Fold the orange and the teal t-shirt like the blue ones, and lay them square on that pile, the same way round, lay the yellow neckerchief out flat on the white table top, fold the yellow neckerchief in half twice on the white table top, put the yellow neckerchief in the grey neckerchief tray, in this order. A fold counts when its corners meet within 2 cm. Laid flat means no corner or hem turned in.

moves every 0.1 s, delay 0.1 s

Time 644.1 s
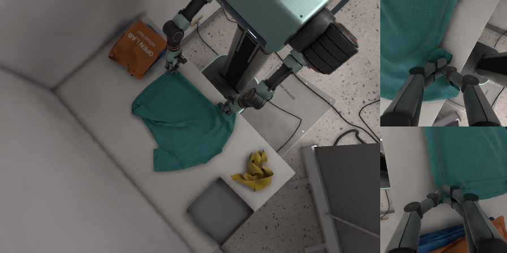C584 R484822354496592460430469436000t500492646i512503648m488503646e541731422 L546826309459591504540514591000t500502646i512497648m488494647e619725347

L501488498t500485492i500515493m500514494
L501487498t500486492i500514493m500512494
L501487498t500486493
L500489497i500514493
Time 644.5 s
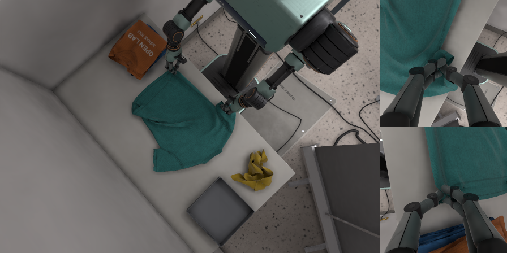C584 R484822354496592460430469436000t500492646i512503648m488503646e541731422 L546821309459591504540514591000t500502645i512497648m488494647e621724349

L501494498
L501497499
hold
hold
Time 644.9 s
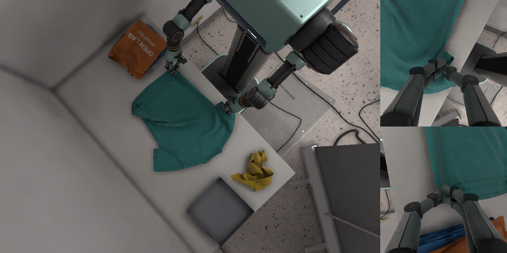C584 R484822354496592460430469436000t500492646i512503648m488503646e541731422 L546817308459591504540514591000t500502645i512497648m488493647e621723350

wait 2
R501499499 L501499499501501500500
R501497499501500499500 L500495498502502499500
R501494499501501498500 L498490495503504499500
R500492499502501498500 L496486492505506498500
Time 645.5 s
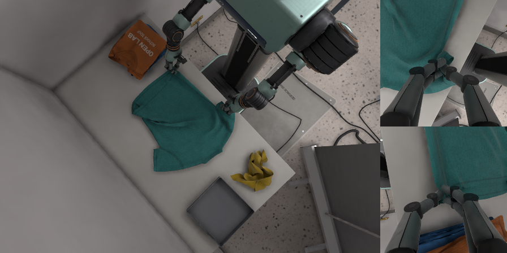C584 R484821354497592460429470436000t500492646i512503648m488503646e541731422 L545815308459591505541513590000t500502645i512497648m488493647e621723349

R500490498503501497500 L491482488508509497500
R498488496503502496500 L488480486510511496500
R497488495504502495500 L485480483508513496500t500485492i500515492m500514494
R496488494506501494500 L483483482505514497500t500482490i500517491m500516493
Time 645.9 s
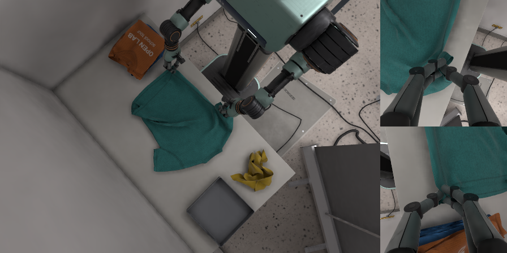C584 R483816354500593464427475437000t500492646i512503648m488503646e540731421 L542808304465592519552502586000t500502645i512497648m488493647e620728341

R494489493507501494500 L479485481502514498500t500487493i500514493m500513494
R493490493507501494500 L479488481501514498500
R492492492506500494500 L477490479500514498500
R491494491506500494500 L477494479500514498500
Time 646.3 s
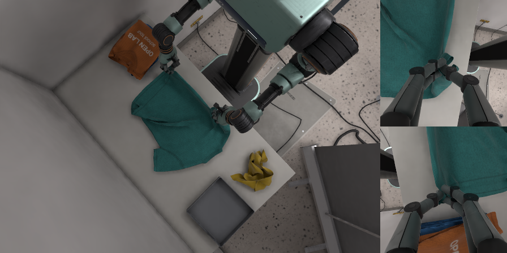C584 R481812351508596472424488436000t500492646i512503648m488503646e536734416 L533801297473592529568496574000t500502645i512497648m488493647e609735330

R490497490508500494500 L475498479499513498500
R489500490509500494500 L475502479499513497500
R489504489509500494500 L475507479499512496500
R489506489508501495500 L476511480499512496500
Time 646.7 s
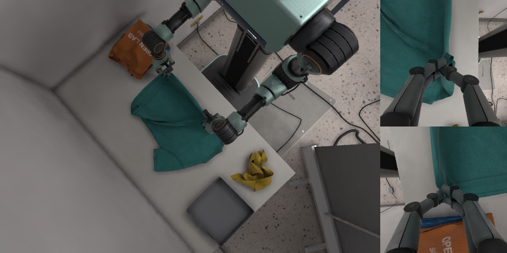C584 R476810348516597482423501436000t500492646i512503648m488503646e528738408 L523799289483593533580494559000t500502645i512497648m488493647e594739320

R488507488508501495500 L477515481498512496500
R489508489508500496500 L479516482498511496500t500484491i500511494m500515493
R491508490508500496500 L482515485499509497500t500485492m500514494
R494507492506500497500 L487513489499507498500t500483490i500512493m500516492
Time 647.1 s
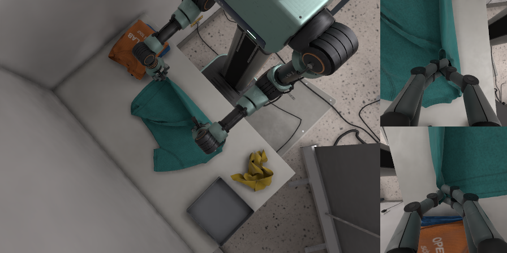C584 R471813344523597493423514437000t500492646i512503648m488503646e518740398 L513805281494594533589489545000t500501645i512501646m488493647e579739310

R497504495504500498500 L493510493499505498500t500484491m500516493
R499503498 L497507496499503499500t500487493i500509495m500513494
R501502499501500500500 L500504498
L501502499
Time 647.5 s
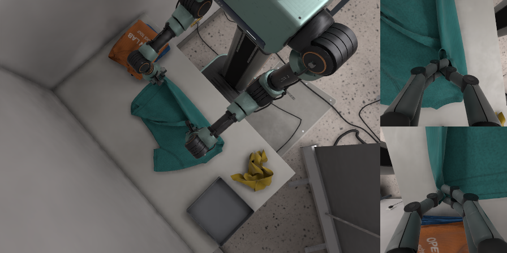C584 R468815341527596500424521438000t500492646i512503648m488503646e513740392 L509809277500594533591487538000t500501645i512502646m488493647e572737306

L501501499500500500500
hold
hold
L502501500
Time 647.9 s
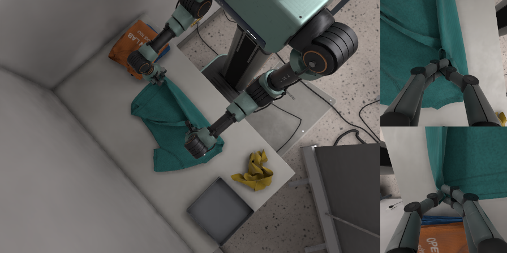C584 R468815341526596500424521438000t500492646i512503648m488503646e512740392 L509809277500594533592487538000t500501645i512501646m488493647e571737305

hold
hold
hold
hold
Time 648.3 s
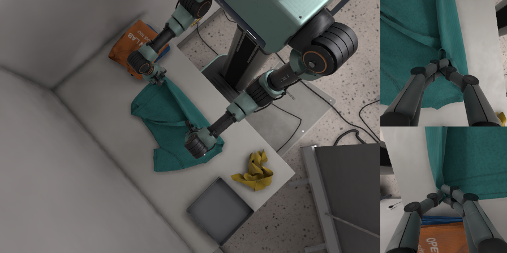C584 R468815341526596500424521438000t500492646i512503648m488503646e512740392 L509809277500594533592487538000t500501645i512501646m488493647e571737305

hold
hold
hold
hold
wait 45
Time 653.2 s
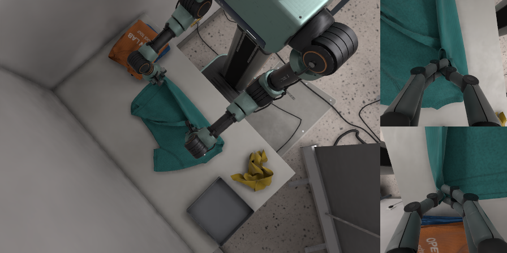C584 R468815341526596500424521438000t500492646i512503648m488503646e512740392 L509809277500594533592487538000t500501645i512501646m488493647e571737305

hold
hold
hold
hold
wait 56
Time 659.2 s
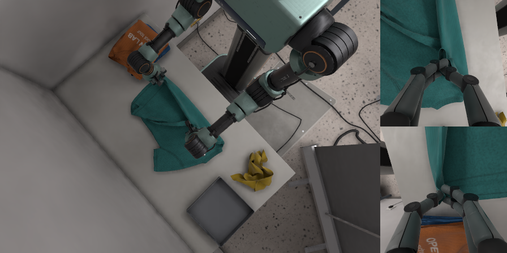C584 R468815341526596500424521438000t500492646i512503648m488503646e512740392 L509809277500594533592487538000t500501645i512501646m488493647e571737305

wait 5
L501501499500502501500
L501502499500503501500
R501503499501500500500 L500503498500506501500
R501504499 L499504498500508502500
R500505499502501499500 L497505497500512503500
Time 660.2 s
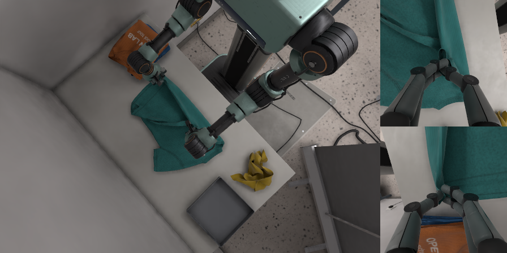C584 R468815341526596500424521439000t500492646i512503648m488503646e512740392 L509810277500594533593488534000t500501645i512501646m488493647e571737305

R500505499502501499500 L497507496500514503500
R500506498502500499500 L497508496500515504500
R500506498502500500500 L497508496499515504500
R500506498503500500500 L498509496499516504500
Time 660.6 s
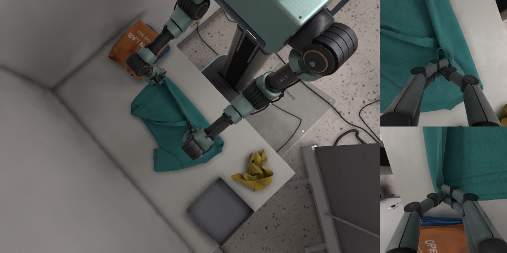C584 R468817341528596502424524440000t500492646i512503648m488503646e510739390 L507812276502594533598492516000t500501645i512501646m488493647e568736302

R500506499 L497509496500515504500
R500507498502500499500 L497510496501515504500
R499508498502500499500 L497511496501515503500
R499508498503501499500 L496512495501515503500
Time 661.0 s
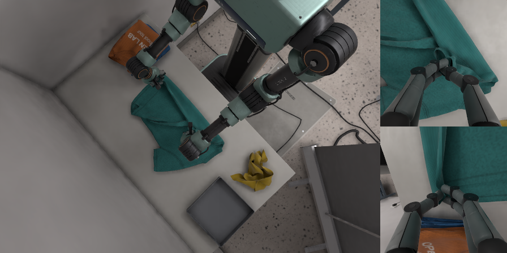C584 R467820340529596506424526441000t500492646i512503648m488503646e508739387 L505815274504595532600497494000t500501645i512501646m488493647e564735299

R498507498503501499500 L496512496501515504500
R499506498 L497511496501513504500
R500505499501500499500 L498510497501511503500
R501504500 L499506498501507502500
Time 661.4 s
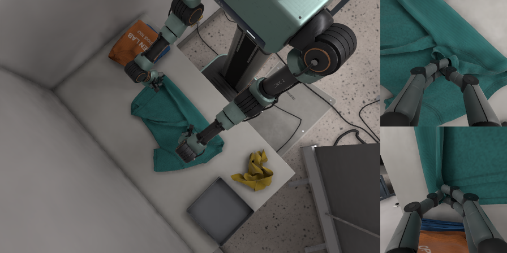C584 R466822339530595509424529442000t500492646i512503648m488503646e504738384 L503820272507594532596502474000t500501645i512501646m488493647e560732295

R501502499501500500500 L501504500500504501500
hold
L501501500
hold
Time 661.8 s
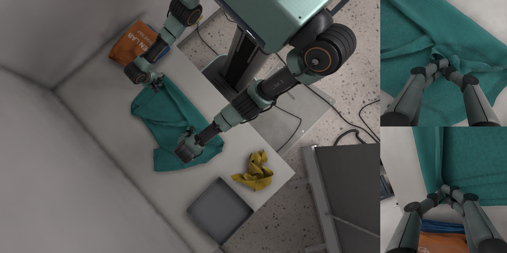C584 R466823339531595510424531443000t500492646i512503648m488503646e503738383 L502822272508594532594504467000t500501645i512501646m488493647e557730293

hold
R501501500
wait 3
L502500500
hold
L502500500
L502500500
hold
hold
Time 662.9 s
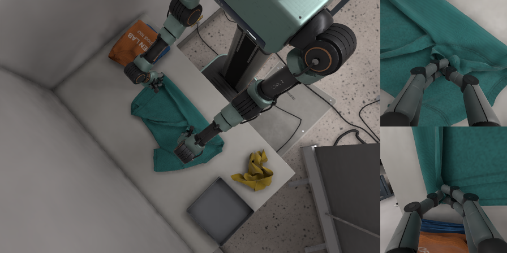C584 R465823339531595510424531443000t500492646i512503648m488503646e503738383 L502822272507594532594504467000t500501645i512501646m488493647e557730293

hold
hold
hold
hold
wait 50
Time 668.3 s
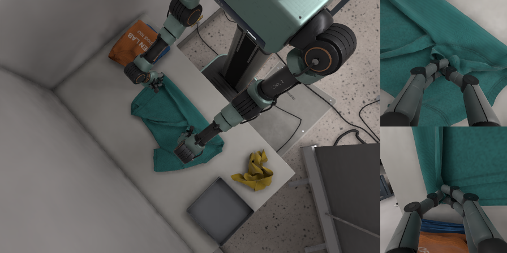C584 R465823339531595510424531443000t500492646i512503648m488503646e503738383 L502822272507594532594504467000t500501645i512501646m488493647e557730293

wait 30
Rt500514493i500487494m500492496 Lt500489494i500508496m500512495
R500501499t500504496i500498496m500501498 Lt500500497i500497498m500503497
R500502499t500490499i500514499m500515500 L501500500t500517500i500482500m500489499
R499502499t500482500i500522499m500522501 Lt500523501i500476501m500481499
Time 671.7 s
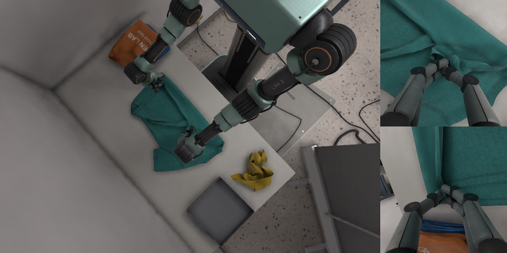C584 R465824339531595510424531443000t500492646i512504648m488504646e503738383 L502822272507594532594504467000t500501645i512500646m488493647e557730293

R500501499t500480501i500523500m500522501 L500501500t500524502i500479501m500479500
R500500499t500487501i500515500m500513501 L500501500t500517501i500484501m500486500
R500499499t500495500i500506500 L500500499t500508500m500495500
R500498498m500501500 L501499499t500503500
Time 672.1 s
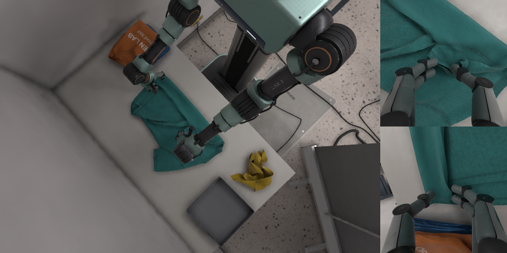C584 R464824339531595510424531443034t500474646i512525646m488525647e502738382 L502822272507594532594504467031t500524645i512479646m488475646e557730292

R500497498 L501498500
R500496498 L501497500
R500494499 L501495500
R500492499 L501493500
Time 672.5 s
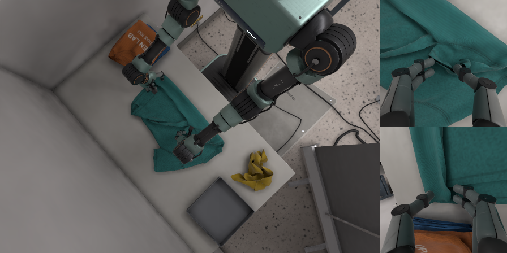C584 R464823338531595510424531443036t500473646i512526646m488526647e501737382 L501821272507594532594504467036t500527645i512474647m488474646e557730293

R500491499 L501491500
R500489499 L501490500
R500488499 L501488500
R500487499 L501487500
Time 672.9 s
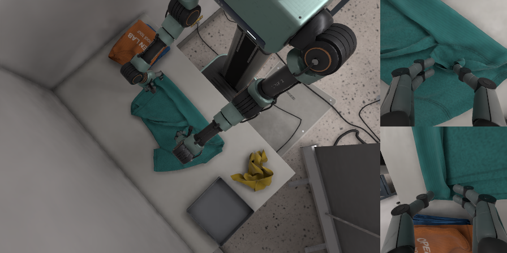C584 R463819338531595510424531443036t500473646i512526646m488526647e502738383 L501817271507594532594504467036t500527645i512474647m488474646e558731294

R501487499 L501487500
R502488500 L501488500
R502491500 L501491500
R502494500 L501495500
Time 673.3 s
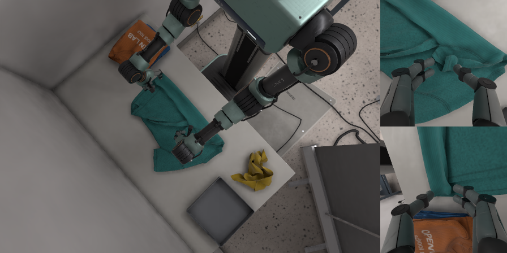C584 R462813338531595510424531443036t500473646i512526646m488526647e503738383 L501812271507594532594504467036t500527645i512474647m488474646e559732296

L502498500
R501500499
hold
hold
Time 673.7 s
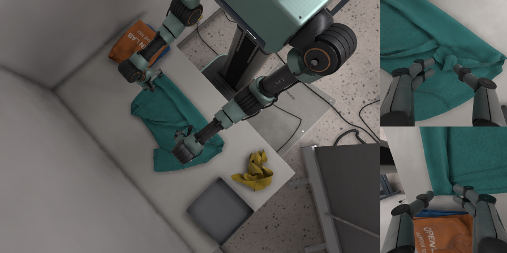C584 R463812338531595510424531443036t500473646i512526646m488526647e503738383 L501810271507594532594504467036t500527645i512474647m488474646e560732297

L502501500500499500500t500496500i500504500m500504500
L503501500500497500500t500496499i500503499m500502499
L505501500499493501500t500487497i500510498m500509498
L506501500499490502500t500497500i500502500m500502500
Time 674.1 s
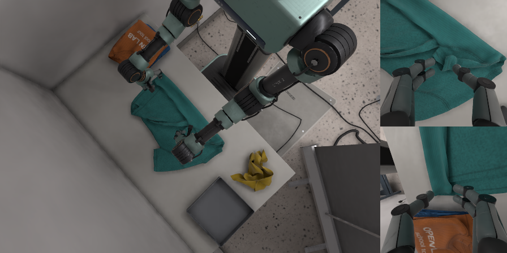C584 R462812337531595510424531443036t500473646i512526646m488526647e503738383 L501810271507594532595504468032t500525645i512476646m488476646e560732297

L507502501498486502500t500489497i500509498m500509498
L508502501497484502500t500504501i500498501m500499501
L509503501497482502500t500504501
L508503501497482502500m500496502
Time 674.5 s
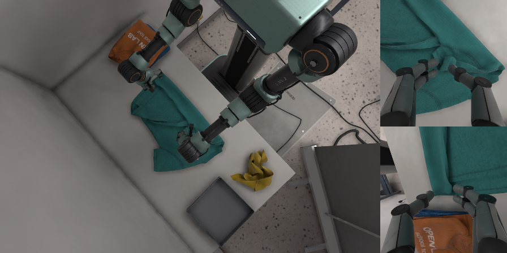C584 R462812337531595510424531443036t500473646i512526646m488526647e503738383 L503810272499595530599505486017t500516643i512483645m488482645e566735300

L508504501498482502500
L507504501498482502500t500501501
L508505500497482502500
L507505501497482502500
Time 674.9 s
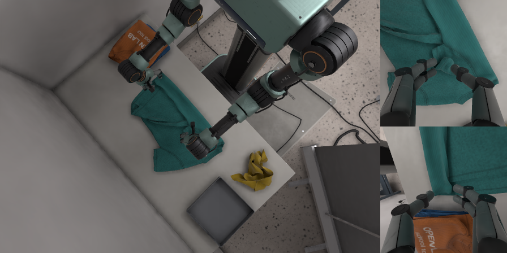C584 R462812338531595510424531443036t500473646i512526646m488526647e503738383 L505811272489596525599508511027t500523645i512479646m488479647e573738305

L507506501497482502500
L506506501497482503500
L506506501497481503500
L506507501497481502500
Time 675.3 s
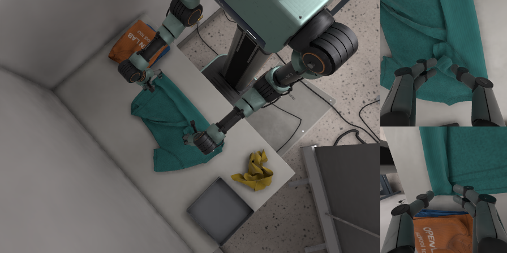C584 R462812338531595510424531443036t500473646i512526646m488526647e503738383 L507813272481597517593512536027t500523646i512479646m488478647e580739311

L506507501497482502500
L505507502497483502500
L506508502497483502500
L505509501497483502500
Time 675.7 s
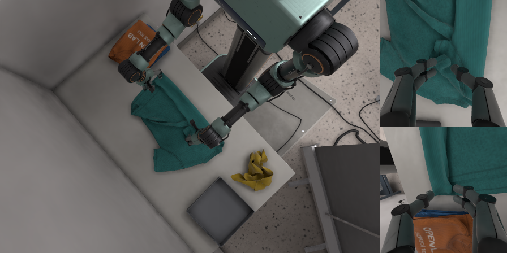C584 R462812338531595510424531443036t500473646i512526646m488526647e503738383 L509816273475597507580516558027t500523646i512479646m488478647e584739316

L506513501498485502500
L505516502498488502500
L505517501498492501500
L503513501499494501500
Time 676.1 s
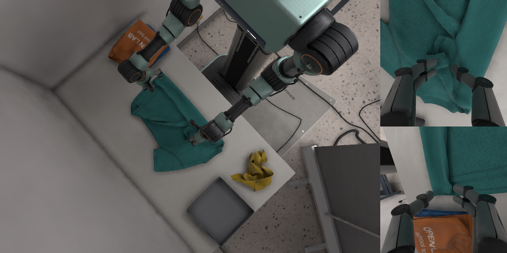C584 R462812338531595510424531443036t500473646i512526646m488526647e503738383 L510820273473596498565520573027t500523646i512479646m488478647e586739321

L503509500499496501500
L503506500
L502504500500499500500
hold
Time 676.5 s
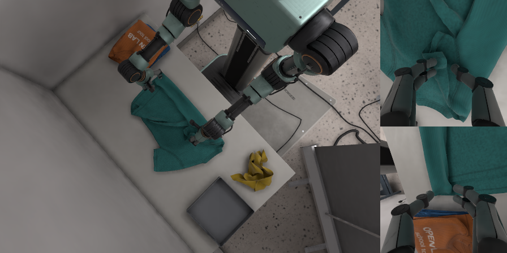C584 R462812337531595510424531443036t500473646i512526646m488526647e503738383 L511824273472596495561522577027t500523646i512479646m488478647e587739321

hold
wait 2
L501501498t500495500i500503500m500505500
L500501498i500504500
L500502497t500494500m500505500
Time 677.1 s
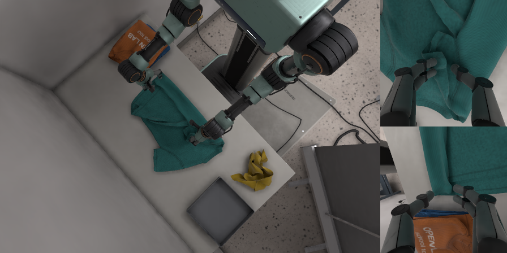C584 R462812337531595510424531443036t500473646i512526646m488526647e503738383 L511824273472596495560521577026t500522646i512479646m488479647e586739321

L500503497t500494500i500504500m500505500
L500502497t500495500i500504500m500505500
L499502498t500495500i500504500m500505500
L499502498t500495500i500504500m500506500
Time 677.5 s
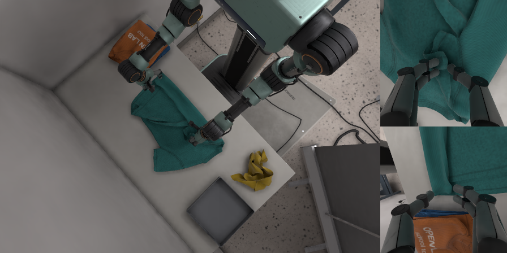C584 R462812337531595510424531443036t500473646i512526646m488526647e503738383 L510825272472596495560521577013t500515646i512484646m488485647e586739320

L500502498t500495500i500504500m500506500
L500502498t500495500i500504500m500506500
L500502498t500494500i500504501m500506500
L500502498i500505500m500506499
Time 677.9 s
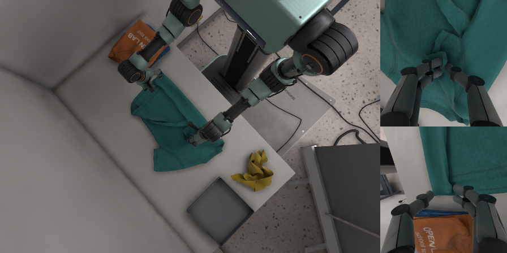C584 R462812338531595510424531443036t500473646i512526646m488526647e503738383 L509825271472596495560521577003t500509646i512488646m488491647e585739319

Lt500494500i500505500m500506500
Lt500494499i500506499m500507499
Lt500496499i500506500
Lt500497498i500506499m500504498
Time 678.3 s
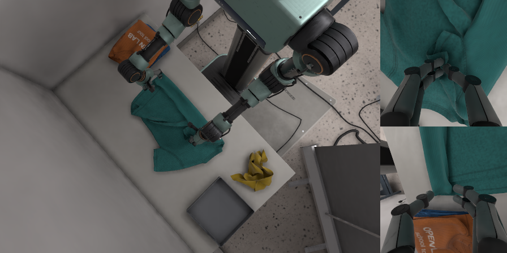C584 R462812338531595510424531443036t500473646i512526646m488526647e503738383 L509826271472596495560521577000t500507647i512492647m488493649e584739318

Li500507499m500504498
Lt500489495i500506497m500510496
Lt500478489i500514493m500518492
Lt500469481i500521487m500525486
Lt500468479i500523486m500527484
hold
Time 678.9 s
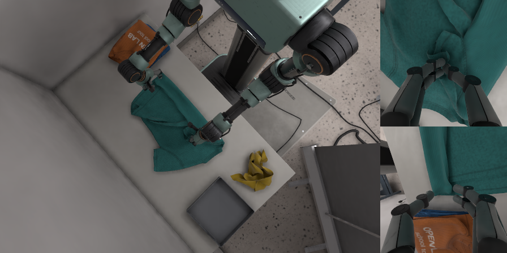C584 R462812338531595510424531443036t500473646i512526646m488526647e503738383 L509826271472596495560521577000t500505646i512495647m488494648e584739318

hold
hold
hold
L501502499
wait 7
L502500500501499500500
L502497499502498499500
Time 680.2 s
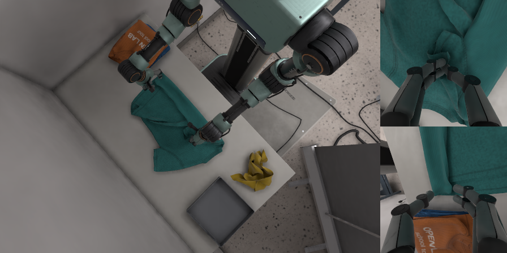C584 R462812338531595510424531443036t500473646i512526646m488526647e503738383 L509826271472596495560521577000t500504646i512496646m488495648e584739318

L501494497505497497500
L500491496507496495500
L501490495508494494500
L501491494509493493500
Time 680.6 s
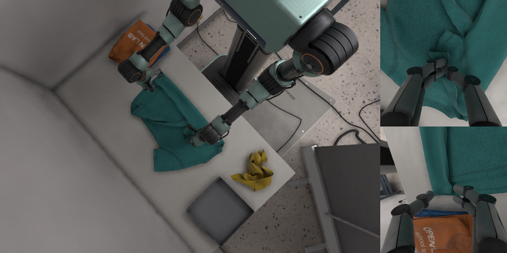C584 R462812338531595510424531443036t500473646i512526646m488526647e503738383 L509823270476597500558514580000t500504646i512496646m488495648e583739316

L500492492508492494500
L499494492506490495500
L498496491504489496500
L497497491503490496500
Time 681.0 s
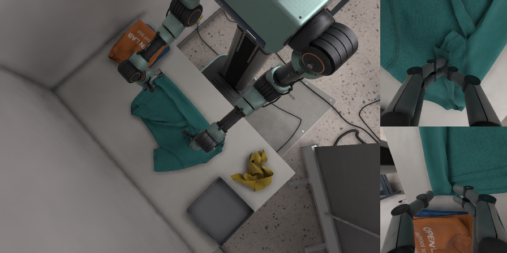C584 R462812337531595510424531443036t500473646i512526646m488526647e503738383 L509819268484598508549501587000t500504646i512496646m488495648e579739310

L498498492502492497500
L499500494501495499500i500521488
hold
L501501499500499500500
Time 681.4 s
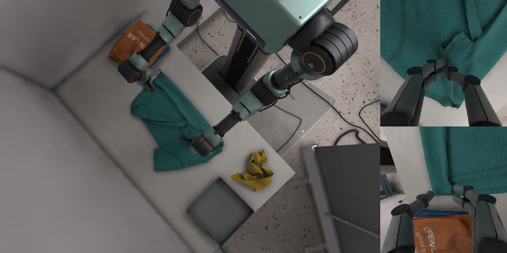C584 R462812337531595510424531443036t500473646i512526646m488526647e503738383 L507818265487599510538496592000t500504645i512496646m488495648e576738306

hold
hold
hold
hold
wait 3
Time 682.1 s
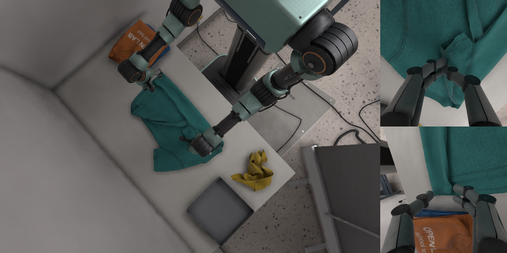C584 R462812337531595510424531443036t500473646i512526646m488526647e503738383 L507818265487599509537496593000t500504645i512496646m488495648e576738306

hold
hold
hold
hold
hold
hold
hold
hold
hold
Lt500471481
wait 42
L501501498
L501502496
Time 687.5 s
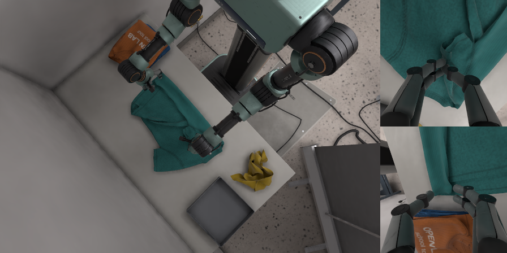C584 R462812338531595510424531443036t500473646i512526646m488526647e503738383 L507818265487599509537496593000t500504645i512496646m488494648e576738306

L501504492499500500500
L501506490499500499500
L500508490499501499500
L500509491499502500500
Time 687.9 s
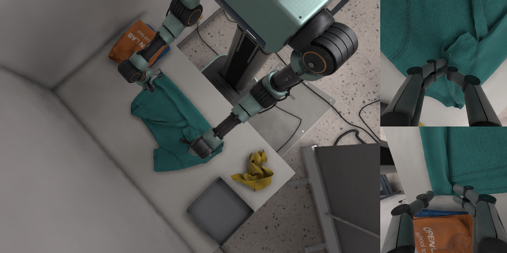C584 R462812338531595510424531443036t500473646i512526646m488526647e503738383 L507820262487599509537497593000t500504645i512496646m488494648e575738304

L501510493498503500500
L501510494497504501500
L501508495498504501500
L501506497499503500500
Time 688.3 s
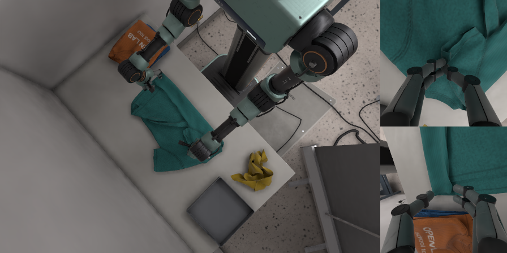C584 R462812337531595510424531443036t500473646i512526646m488526647e503738383 L507823259488599507541499591000t500504645i512496646m488494648e573737301

L501503499499501500500
L501502500
hold
hold
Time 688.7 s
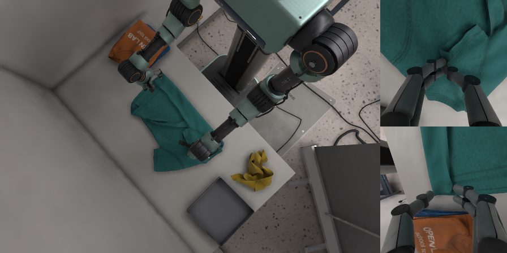C584 R462812337531595510424531443036t500473646i512526646m488526647e503738383 L506825258488599505543500590000t500504645i512496646m488494648e572737300

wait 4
L501501499
L501501498t500479486i500514491m500519488
L501501497t500500496i500497498m500501496
L501501498t500518500i500483500m500485498
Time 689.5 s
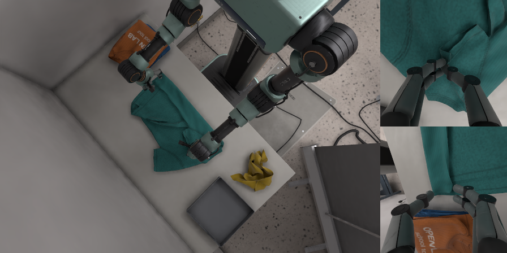C584 R462812338531595510424531443036t500473646i512526646m488526647e503738383 L506825258488599505543500590000t500504645i512496646m488494648e572737300

L500501498t500523501i500480501m500481499
L500500498t500524501i500479501m500480500
L500499498t500511501i500490501m500489501
L501499498t500503500i500497500m500497500
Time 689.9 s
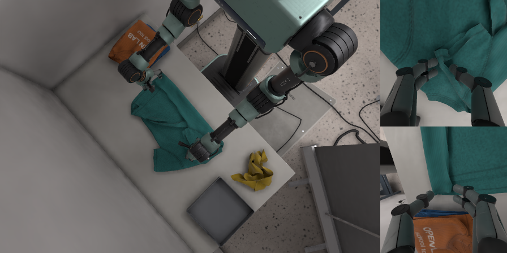C584 R462812337531595510424531443036t500473646i512526646m488526647e503738383 L506825257488599505543500590028t500523645i512478646m488478646e572737299

L501497498t500498500
L501495498
L501493498
L501490498
